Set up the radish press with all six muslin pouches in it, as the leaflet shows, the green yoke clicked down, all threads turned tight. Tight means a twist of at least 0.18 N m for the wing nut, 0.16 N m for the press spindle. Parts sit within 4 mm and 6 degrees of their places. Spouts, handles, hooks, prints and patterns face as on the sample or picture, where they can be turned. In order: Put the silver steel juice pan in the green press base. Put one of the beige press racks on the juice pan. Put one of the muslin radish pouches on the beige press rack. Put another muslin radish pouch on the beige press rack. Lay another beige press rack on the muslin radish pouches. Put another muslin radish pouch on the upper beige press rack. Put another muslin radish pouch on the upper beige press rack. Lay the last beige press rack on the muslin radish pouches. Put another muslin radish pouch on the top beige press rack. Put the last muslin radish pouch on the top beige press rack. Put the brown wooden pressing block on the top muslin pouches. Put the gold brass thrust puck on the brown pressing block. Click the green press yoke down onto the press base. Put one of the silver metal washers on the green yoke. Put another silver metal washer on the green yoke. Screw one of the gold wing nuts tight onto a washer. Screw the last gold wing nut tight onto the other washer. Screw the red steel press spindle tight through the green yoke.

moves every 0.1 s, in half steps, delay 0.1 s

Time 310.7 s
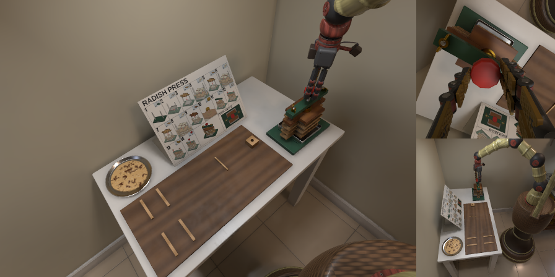C551 R586641414500600501456501410048e586517322

R502496496500626503500
R502496496500626503500
R502496496498628504500
R502496496498628504500
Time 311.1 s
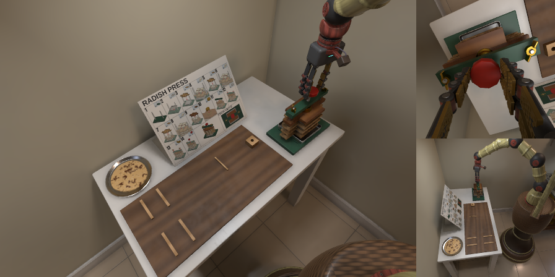C551 R586641414501600501403501477048e585517322

R502496496498626504500
R502496496498626504500
R502496496500626503500
R502496496501628504500
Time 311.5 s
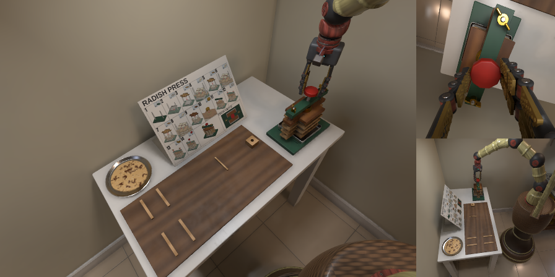C551 R586641414501600500421501562048e585517322

R502496496501628504500
R502496496500626503500
R502496496501626501500
R502496496501626501500
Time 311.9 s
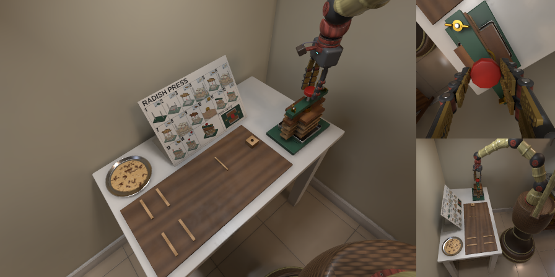C551 R586641414500600500498500600048e586517322

R503496497501628501500
R503496497500628500500
R503496497499624501500
R503496497499606501500
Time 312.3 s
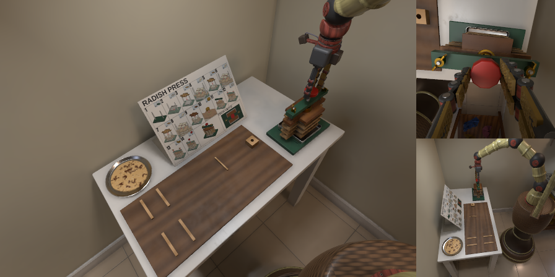C551 R586641414500600501577499564048e586517322

R503496497499582501510
R503496497499548501509
hold
hold
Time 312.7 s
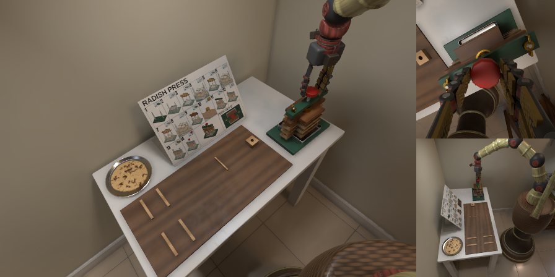C551 R586641414500600501598499520048e586517322

hold
hold
hold
hold
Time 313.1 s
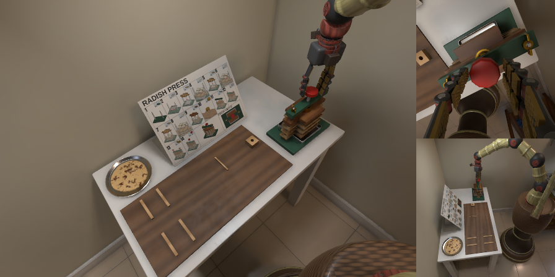C551 R586641414500600500598500520057e586517322

hold
R500496497
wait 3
R503498497501472501500
R503498497503438500500
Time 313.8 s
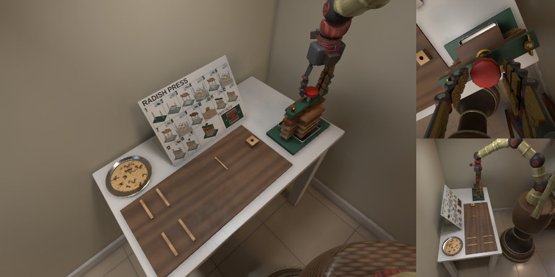C551 R586641414500600500598500520057e586517323

R503496497501406499500
R501496499501386499500
R501496499501376499500
R501498499501374499500
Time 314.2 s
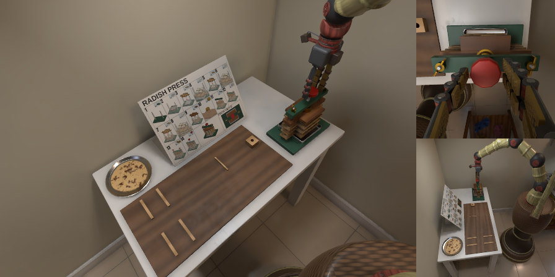C551 R586641414500600501571499571057e586517322

R500496497501374499500
R502496496500374500500
R503496497500374500500
R503496497501374499500
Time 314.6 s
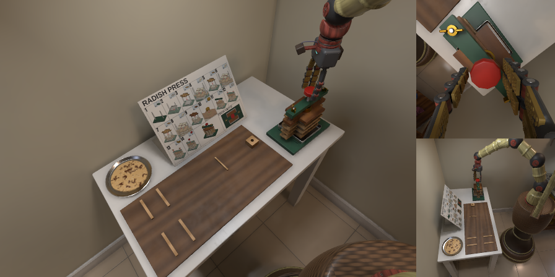C551 R586641414500600501490499599057e586517322

R501498499501374499500
R501496499501372499500
R501496499501372499500
R503496497501374499500
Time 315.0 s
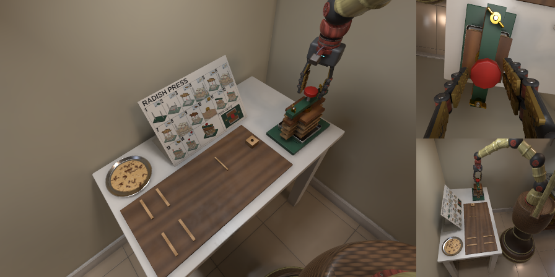C551 R586641414500600501416499554057e586517322

R502496496501374499500
R502498496501374499500
R501496499501374499500
R501498499501374499500
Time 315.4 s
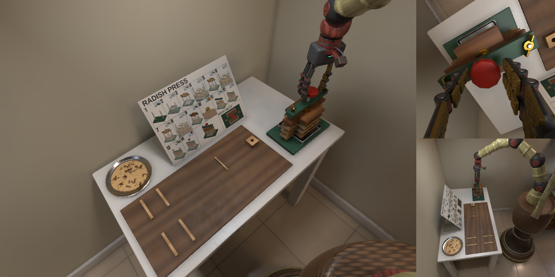C551 R586641414500600501405500469057e586517322

R501496499501374499500
R503498497501374499500
R503496497501372499500
R503496497501372499500
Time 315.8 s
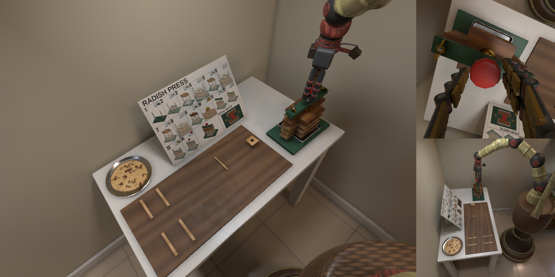C551 R586641414500600501464501407057e586517322

R501496499501374499500
R501496499501374499500
R500496497501374499500
R502496496501378499500
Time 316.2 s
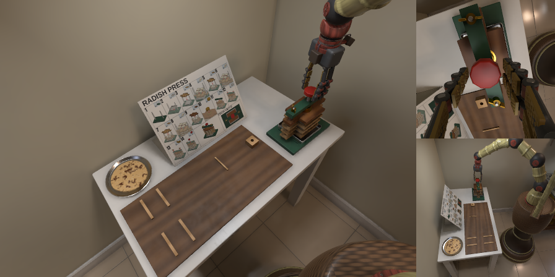C551 R586641414500600501550501414057e586517322

R503496497501394499500
R503498497500418500486
R501498499500452500500
hold
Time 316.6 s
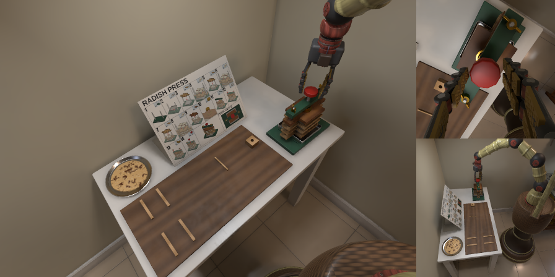C551 R586641414500600501596500471057e586517322

hold
hold
hold
hold
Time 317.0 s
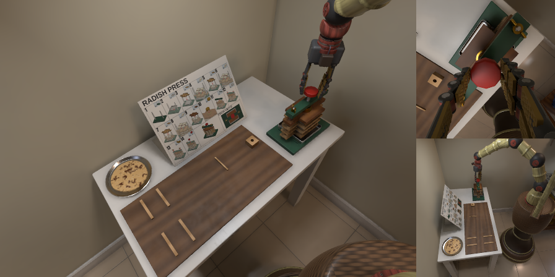C551 R586641414500600501598500479049e586517322

hold
hold
hold
R503496497500528500500
R503496497500560500500
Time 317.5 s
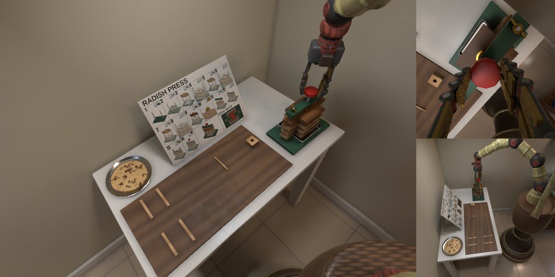C551 R586641414500600501598500479048e586517322

R503496497499594501500
R503496497499614501500
R503496497499624501500
R503496497499626501500
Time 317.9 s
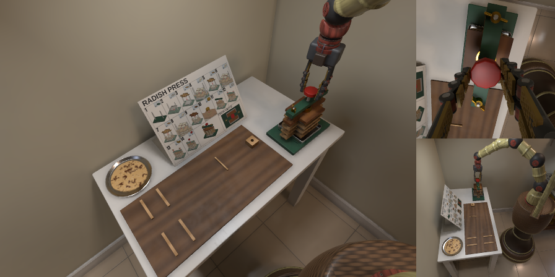C551 R586641414500600501570500428048e586518322

R502496496499626501500
R502496496499626501500
R502496496499626501500
R502496496499628501500
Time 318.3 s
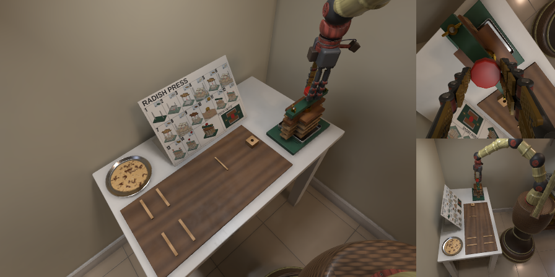C551 R586642414500600501488501401048e586517322

R502496496499628501500
R502496496499626501500
R502496496500626503500
R502496496500626503500
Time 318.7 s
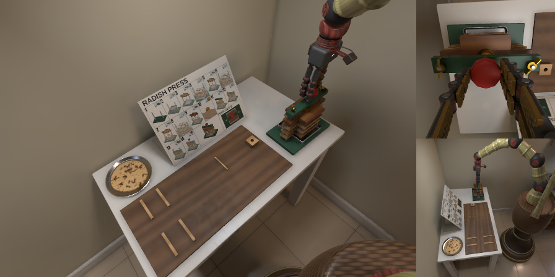C551 R586642414501600501415501447048e585517322

R502496496498626504500
R502496496498626504500
R502496496498628504500
R502496496501628504500
